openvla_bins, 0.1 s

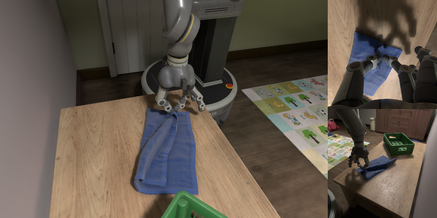R 35 -7 718, -3 74 67, 94 -20 27, 1, tips 0 -15 177, 30 94 176, 0 10 180, -30 95 176. Camera 534, 3 -74 -67

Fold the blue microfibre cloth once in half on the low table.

130 129 129 128 129 128 0 128 128 128 128 128 128 128 128 128 128 128 128
